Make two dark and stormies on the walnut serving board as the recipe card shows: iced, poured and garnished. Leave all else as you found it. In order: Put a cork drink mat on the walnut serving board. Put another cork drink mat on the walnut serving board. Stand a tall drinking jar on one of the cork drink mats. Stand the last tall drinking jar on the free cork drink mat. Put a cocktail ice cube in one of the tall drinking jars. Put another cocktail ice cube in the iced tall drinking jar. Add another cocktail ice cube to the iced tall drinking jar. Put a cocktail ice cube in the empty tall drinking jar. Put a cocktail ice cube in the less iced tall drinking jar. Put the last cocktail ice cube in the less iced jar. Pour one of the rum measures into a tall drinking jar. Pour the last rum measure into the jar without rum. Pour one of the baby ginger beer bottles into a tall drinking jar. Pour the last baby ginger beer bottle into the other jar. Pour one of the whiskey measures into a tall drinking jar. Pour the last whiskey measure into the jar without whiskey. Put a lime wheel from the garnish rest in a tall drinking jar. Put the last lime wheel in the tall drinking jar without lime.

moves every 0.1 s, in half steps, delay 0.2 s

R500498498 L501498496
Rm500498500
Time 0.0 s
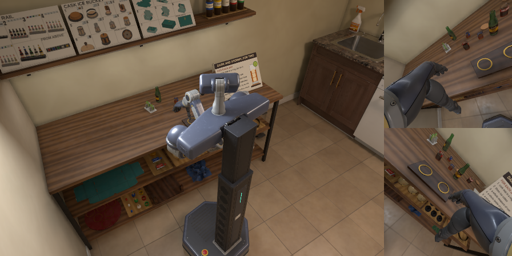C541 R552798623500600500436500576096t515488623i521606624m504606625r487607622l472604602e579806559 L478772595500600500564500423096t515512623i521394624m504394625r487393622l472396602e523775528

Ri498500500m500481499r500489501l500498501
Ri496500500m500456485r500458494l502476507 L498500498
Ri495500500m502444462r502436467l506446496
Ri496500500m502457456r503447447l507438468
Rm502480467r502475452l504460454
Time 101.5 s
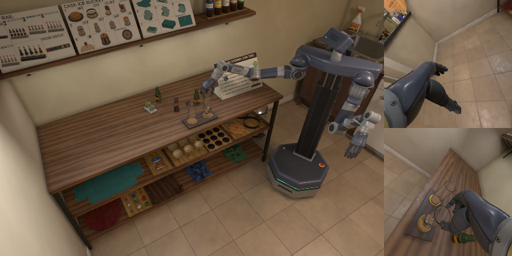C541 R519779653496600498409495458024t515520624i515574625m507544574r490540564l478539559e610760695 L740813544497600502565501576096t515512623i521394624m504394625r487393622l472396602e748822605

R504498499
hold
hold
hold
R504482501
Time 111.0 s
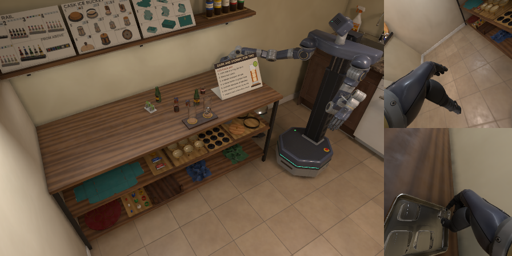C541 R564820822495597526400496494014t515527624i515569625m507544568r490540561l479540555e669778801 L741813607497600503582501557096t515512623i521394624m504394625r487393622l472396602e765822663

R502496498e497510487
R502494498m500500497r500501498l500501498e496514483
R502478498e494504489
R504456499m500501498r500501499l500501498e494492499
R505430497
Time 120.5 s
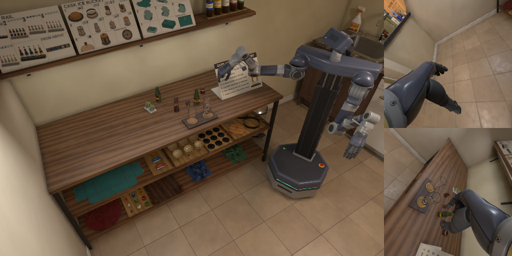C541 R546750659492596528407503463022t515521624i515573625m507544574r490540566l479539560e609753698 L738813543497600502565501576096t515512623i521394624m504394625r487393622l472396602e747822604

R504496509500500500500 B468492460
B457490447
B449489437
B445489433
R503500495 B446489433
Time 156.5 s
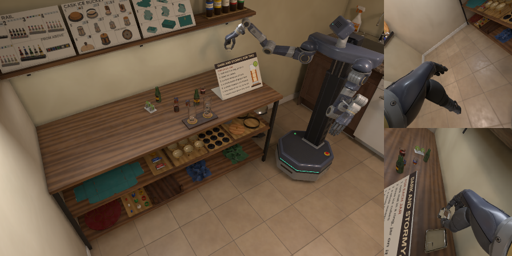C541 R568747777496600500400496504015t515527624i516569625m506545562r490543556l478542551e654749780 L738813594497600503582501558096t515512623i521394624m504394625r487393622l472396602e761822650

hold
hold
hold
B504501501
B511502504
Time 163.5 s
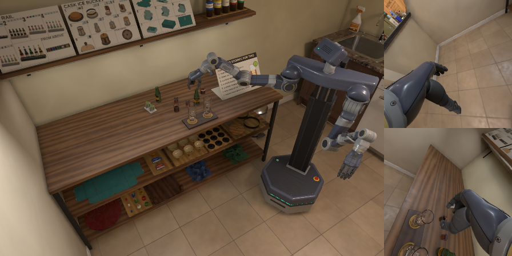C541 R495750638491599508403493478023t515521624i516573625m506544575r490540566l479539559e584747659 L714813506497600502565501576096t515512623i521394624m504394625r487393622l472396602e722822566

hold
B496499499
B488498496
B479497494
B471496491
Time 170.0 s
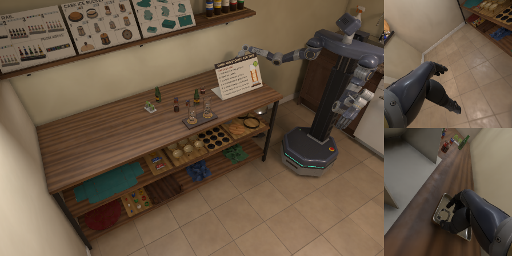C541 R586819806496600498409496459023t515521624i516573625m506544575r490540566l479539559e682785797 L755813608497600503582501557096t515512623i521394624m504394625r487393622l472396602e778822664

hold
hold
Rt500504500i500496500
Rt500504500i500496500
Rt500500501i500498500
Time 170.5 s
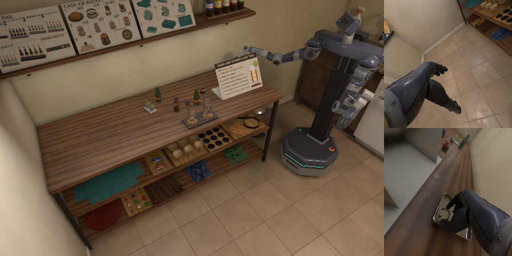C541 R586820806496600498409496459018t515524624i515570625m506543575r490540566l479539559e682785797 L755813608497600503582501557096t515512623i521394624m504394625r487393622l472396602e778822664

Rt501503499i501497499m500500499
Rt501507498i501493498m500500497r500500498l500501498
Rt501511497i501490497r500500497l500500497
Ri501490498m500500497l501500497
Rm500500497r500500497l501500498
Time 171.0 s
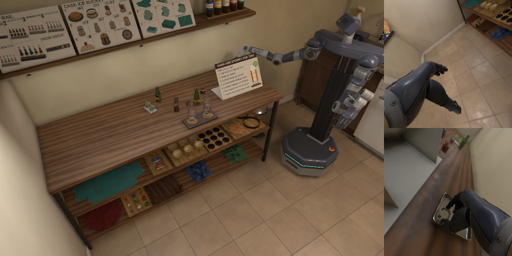C541 R586820806496600498409496459016t515525624i515568625m506544573r490540565l479539558e682785797 L755813608497600503582501557096t515512623i521394624m504394625r487393622l472396602e778822664

Rm500500497r500500497l501501498
Rm500500497l500500498
Rm500500497r500500497l500500498
hold
R502486498m500500497r500501497l500501498
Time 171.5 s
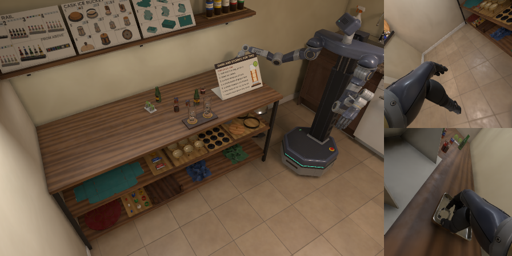C541 R586820806496600498409496459015t515525624i515568625m506544568r490540560l479540555e682785797 L755813608497600503582501557096t515512623i521394624m504394625r487393622l472396602e778822664

R504466499
R502442500m500500497l500501498
R498420502500502500500m500501498r499501498
R491404502500506500500
R483398502500510500500
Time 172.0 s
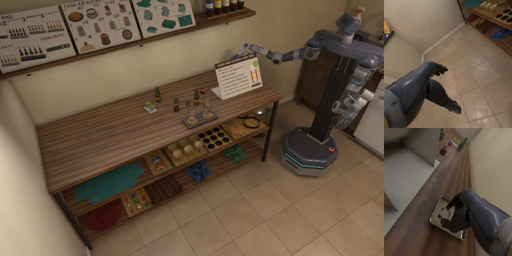C541 R586811806496600498409496459015t515525624i515568625m507544564r490541557l479541552e681783798 L755813608497600503582501557096t515512623i521394624m504394625r487393622l472396602e778822664

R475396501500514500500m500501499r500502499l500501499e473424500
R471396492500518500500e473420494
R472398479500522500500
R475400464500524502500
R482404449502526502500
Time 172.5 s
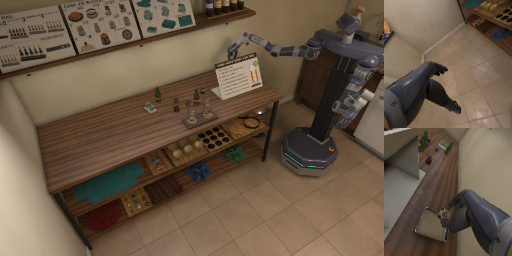C541 R579784805496600498404496471016t515525624i515568625m507545563r490543556l478542551e675765798 L755813608497600503582501557096t515512623i521394624m504394625r487393622l472396602e778822665

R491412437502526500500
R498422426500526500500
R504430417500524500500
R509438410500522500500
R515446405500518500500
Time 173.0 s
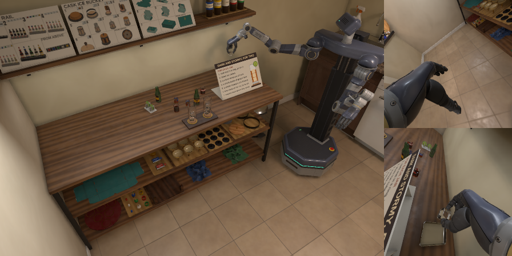C541 R575761789495600500400495495016t515525624i515568625m507545563r490543556l478542550e669753791 L755813608497600503582501557096t515512623i521394624m504394625r487393622l472396602e778822665

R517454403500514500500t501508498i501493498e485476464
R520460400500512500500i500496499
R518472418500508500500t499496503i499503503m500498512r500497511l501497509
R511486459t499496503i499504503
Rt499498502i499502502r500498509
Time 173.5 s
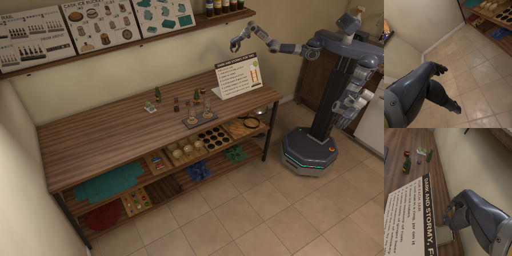C541 R579748763495600501401495509000t516537621i516557623m507545563r490543556l478542551e665748781 L755813608497600503582501557096t515512623i521394624m504394625r487393622l472396602e778822665

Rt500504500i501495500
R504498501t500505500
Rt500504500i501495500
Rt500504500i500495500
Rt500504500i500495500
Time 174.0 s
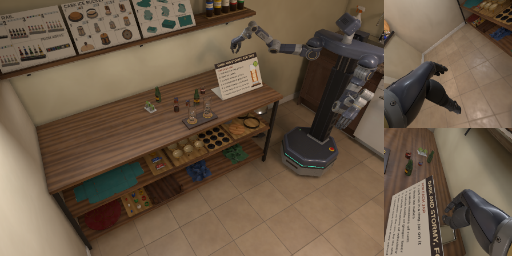C541 R579747761496600500401496510000t515536624i516557625m507543574r490540566l479539559e664747779 L755813609497600503582501557096t515512623i521394624m504394625r487393622l472396602e778822665

R502502509t500490500i499510499
R503510525t500482500i499519499
R502520546500498498500
R500532564i499512500
R498542575498498498500
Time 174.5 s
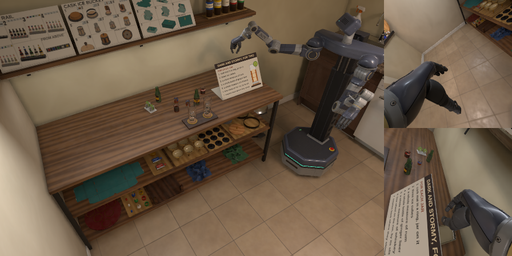C541 R579749764496600501401496510012t515527624i516566625m507543574r490540566l479539559e664748780 L755813608497600503582501557096t515512623i521394624m504394625r487393622l472396602e778822664

R497546581
R496546583500498498500
R495544581500498498500
R496536573498498498500
R499526559498498498500
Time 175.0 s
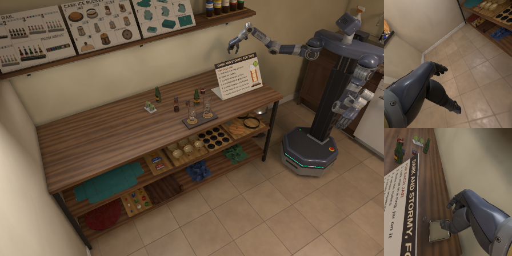C541 R578761785498600500400498508022t515521624i515573625m507543574r490540566l479539559e668754789 L755813608497600503582501557096t515512623i521394624m504394625r487393622l472396602e778822664

R500514537
R503504515
hold
hold
hold
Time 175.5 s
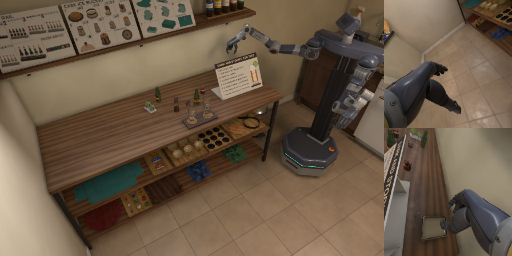C541 R577766796500600499400500506022t515521624i515573625m507543574r490540566l479539559e669755792 L755813608497600503582501557096t515512623i521394624m504394625r487393622l472396602e778822664

R508502492500494502500
R516506481498486502500
R528506457499478504500e513538513
R535504434503474507500
R533506434503476505500
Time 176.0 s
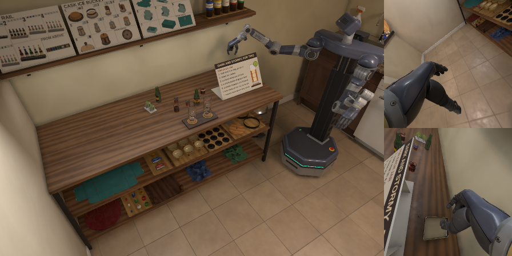C541 R579768793499600498400499500022t515521624i515573625m507543574r490540566l479539559e670757793 L755813608497600503582501557096t515512623i521394624m504394625r487393622l472396602e778822664

R522506447502482502500
R511502470
hold
R502498498498500500500
hold
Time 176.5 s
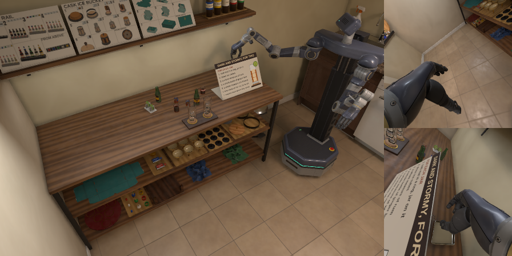C541 R584769780495600500401495484022t515521624i515573625m507543574r490540566l479539559e672766794 L755813608497600503582501557096t515512623i521394624m504394625r487393622l472396602e778822664

B500499500
B499492497
R504498501 B497479493
B494465488
B493454485
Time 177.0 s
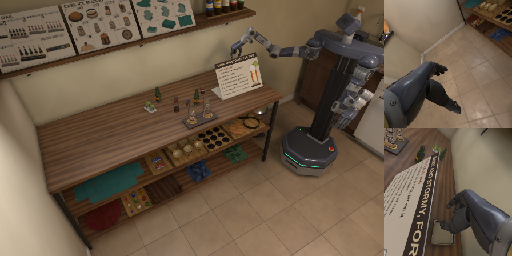C541 R583768782495600500401495484022t515521624i515573625m507543574r490540566l479539559e671766795 L754813610497600503582501557096t515512623i521394624m504394625r487393622l472396602e777822666

B492449483
B492451484
B493458486
B495468490
B498482494
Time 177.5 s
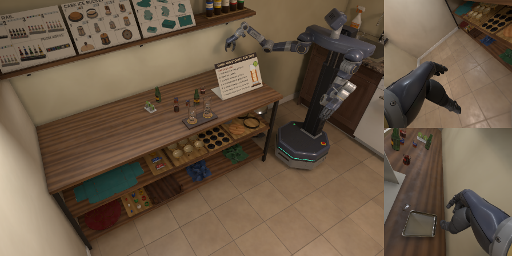C541 R574770819496600499401496490022t515521624i515573625m507543574r490540566l479539559e665766822 L734812636498600503585501552096t515512623i521394624m504394625r487393622l472396602e763822687

hold
hold
hold
hold
hold
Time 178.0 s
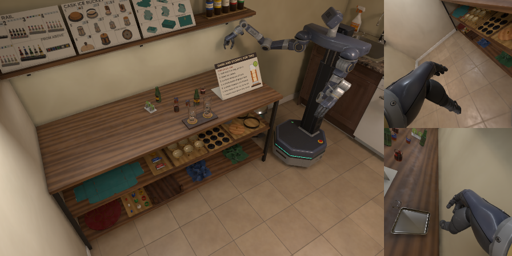C541 R573769825495600500400495492022t515521624i515573625m507543574r490540566l479539559e662766833 L730813641497600503586501551096t515512623i521394624m504394625r487393622l472396602e757822695

hold
hold
hold
hold
hold
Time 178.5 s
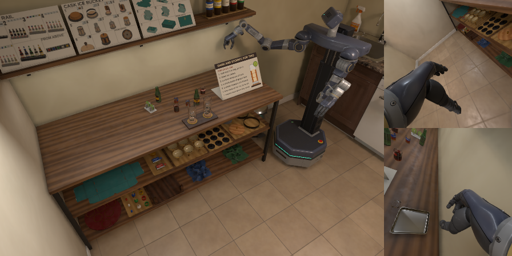C541 R573769826496600500400496492022t515521624i515573625m507543574r490540566l479539559e662766833 L730813642498600503586501551096t515512623i521394624m504394625r487393622l472396602e758822696

R504504480498496500500
R505512458494490499500
R504528435486486497500
R502542425479484495500
R496560425473484494500
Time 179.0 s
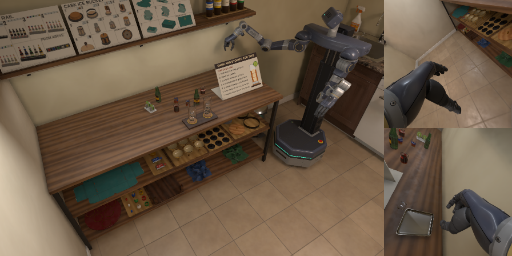C541 R573771820496600496401496487022t515521624i515573625m507543574r490540566l479539559e662768831 L730813641497600503586501551096t515512623i521394624m504394625r487393622l472396602e758822696

R491572437467488493500
R489584446465490492500
R490592453467492493500
R491596459471494494500
R494592464473494494500
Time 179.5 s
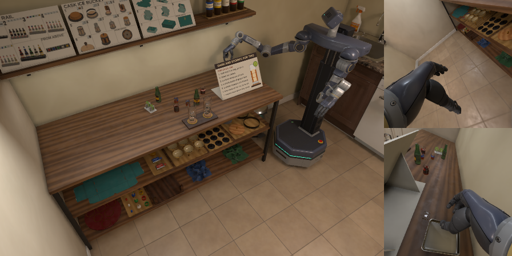C541 R571791801505595468403497476022t515521624i515573625m507543574r490540566l479539559e661779824 L730813641497600503586501551096t515512623i521394624m504394625r487393622l472396602e758822696

R498578471480494498500
R501556478488496499500e506518491
R503528488494498501500
hold
R504498499
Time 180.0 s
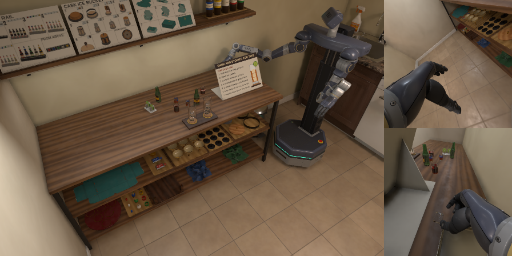C541 R570811792511587452404496472022t515521624i515573625m507543574r490540566l479539559e663787818 L730813641497600503586501551096t515512623i521394624m504394625r487393622l472396602e757822696

hold
R502500498
R503510495
R507524487500502500500
R509534479
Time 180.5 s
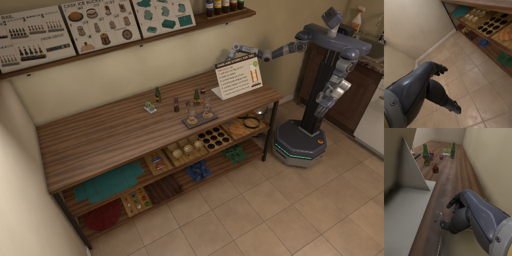C541 R570812792510587451404495472022t515521624i515573625m507543574r490540566l479539559e663788818 L730813641497600503586501551096t515512623i521394624m504394625r487393622l472396602e757822695

R509538477
R508530481
R505520487
R504510493
hold
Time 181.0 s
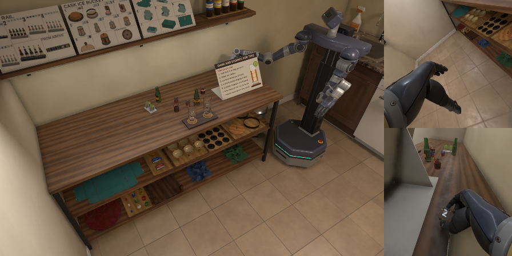C541 R571821787510587451404496472022t515521624i515573625m507543574r490540566l479539559e666793815 L730813641497600503586501551096t515512623i521394624m504394625r487393622l472396602e757822695

hold
Rt500504500i500497500
Rt500505500i500496500
Ri500496500
Rt500504500i500496500
Rt500499500i500498500
Rt500503499i501496499m500500499
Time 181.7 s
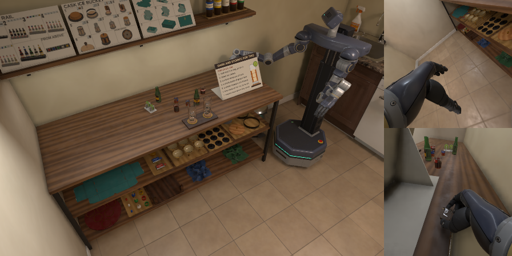C541 R571822787510587451404496472017t515525624i515570625m507543574r490540566l479539559e666794815 L730813641497600503586501551096t515512623i521394624m504394625r487393622l472396602e757822695

Rt500507498i501492498m500500497r500500497l500501498
Rt500512498i501490498l501500497
Rt501511498m500500497r500500497
Ri501490498m500500497r500500497l501501497
Rt501510498m500500497r500500497l501500498
Rm500500497l500500498
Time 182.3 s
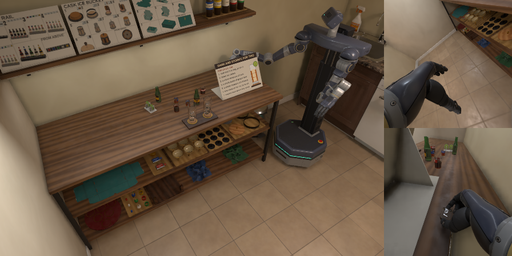C541 R571822787510587451404496472015t515526624i515569625m507543571r490540563l479539557e666794815 L730813641497600503586501551096t515512623i521394624m504394625r487393622l472396602e757822695

Rm500500497r500500497l500500498
R504494501
R504478501m500500497r500501497l500501498
R502458498
R502434498500502500500
R502418498500506500500m500501498r500501498l500501499
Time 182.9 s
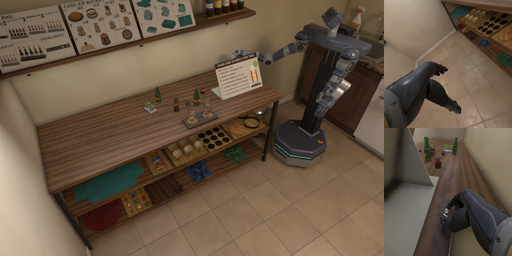C541 R571821787510587451404496472015t515526624i515568625m507544566r490540559l479540553e666794815 L730813641497600503586501551096t515512623i521394624m504394625r487393622l472396602e757822695

R501404496500510500500
R500396492500512500500
R497394485500516500500m500501499r499501499l500501499e480462508
R496394481500518500500
R495396478500522500500
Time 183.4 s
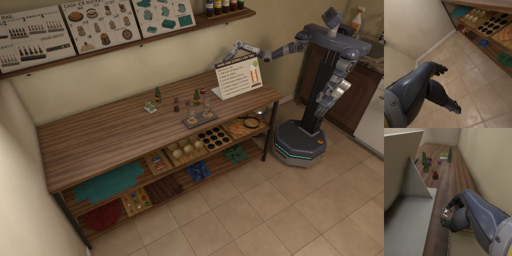C541 R571798786507587450402495479015t515526624i515568625m507545563r490542556l478541551e663788817 L730813641497600503586501551096t515512623i521394624m504394625r487393622l472396602e757822695

R494398472500524500500
R491400467500526500500
R490402461500528500500
R489404455500530500500
R491408447500530500500
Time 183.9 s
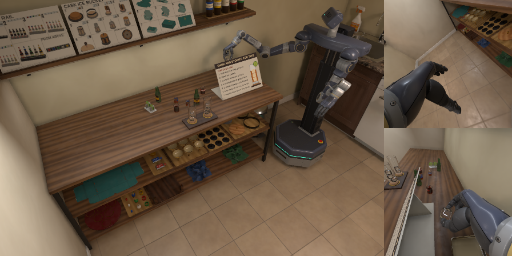C541 R568771779496587450400496500015t515526624i515568625m507545563r490542556l478542551e656776815 L730813641497600503586501551096t515512623i521394624m504394625r487393622l472396602e757822695

R493414439500530502500e476434462
R495420429500526502500
R499430420500522500500
R505442413500518500500
R512458406
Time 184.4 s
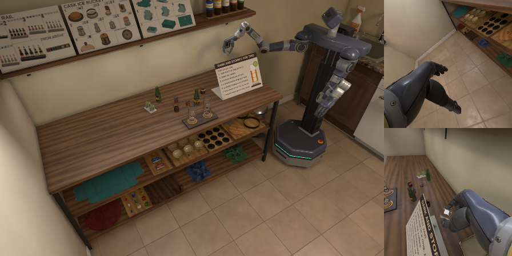C541 R564747764483586453404496527015t515526624i515568625m507545563r490542556l478542551e650759806 L730813641497600503586501551096t515512623i521394624m504394625r487393622l472396602e757822695

R521470402500506500500
R532486403502502500500
R537500404502498502500e502496453
R545514407500496502500
R550520413498494500500
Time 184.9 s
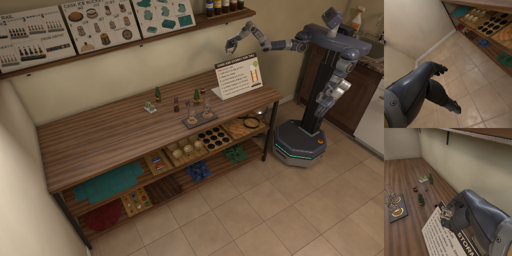C541 R567737739479587455407496536015t515526624i515568625m507545563r490542556l478542551e648748788 L730813641497600503586501551096t515512623i521394624m504394625r487393622l472396602e757822695

R553528415498494500500
R559534419500494500500
R561538425500494500500
R562540430500494500500e508530473
R564544432e510530474
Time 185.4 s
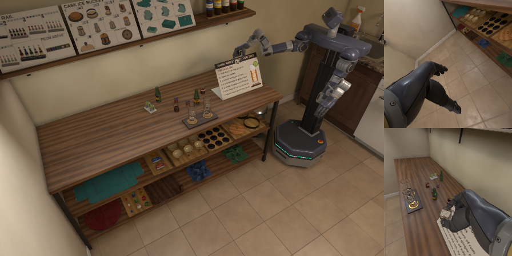C541 R580744714480586454405495532015t515526624i515568625m507545563r490542556l478542551e649754778 L730813641497600503586501551096t515512623i521394624m504394625r487393622l472396602e757822695

R566548435e513534468
R567550439500498498500e515536468
R563548446e514530474
R552538458500498500500
R539528472
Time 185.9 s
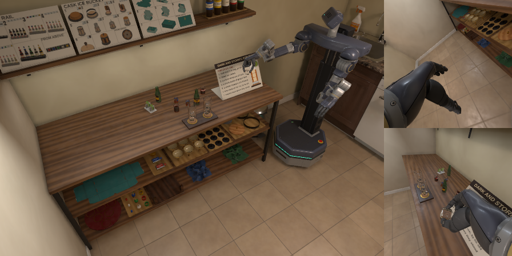C541 R598756696482587453404495529015t515526624i515568625m507545563r490542556l478542551e652763770 L730813641497600503586501551096t515512623i521394624m504394625r487393622l472396602e758822696

R521516488
R507504497
hold
hold
hold
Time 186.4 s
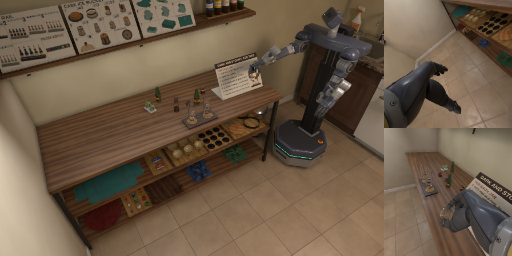C541 R606763688482587453404495528015t515526624i515568625m507545563r490542556l478542551e654768767 L730813641497600503586501551096t515512623i521394624m504394625r487393622l472396602e758822696

hold
R501498504
R501498506
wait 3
B501501499
B503504497
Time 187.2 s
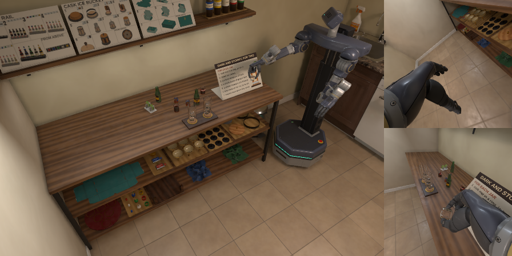C541 R606763689482587453404495528015t515526624i515568625m507545563r490542556l478542551e654768767 L730813641497600503586501551096t515512623i521394624m504394625r487393622l472396602e758822696

R500500500 B506507495
B510511492
B514516490
B517520487
B520523484
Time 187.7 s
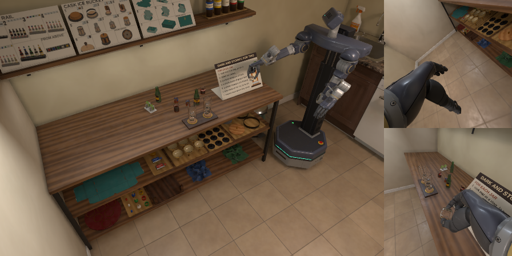C541 R603763688481586453405495530015t515526624i515568625m507545563r490542556l478542551e654768765 L727813637497600503587501549096t515512623i521394624m504394625r487393622l472396602e756822692

B523526481
B526530479
B529533477
B533536475
B535539473
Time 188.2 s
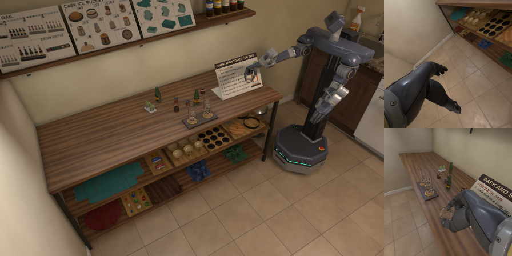C541 R596763680478587455407495536015t515526624i515568625m507545563r490542556l478542551e651768755 L716813622498600503590501543096t515512623i521394624m504394625r487393622l472396602e749822675

B537542471
B540544469
B542546467
B544548466
B545550465
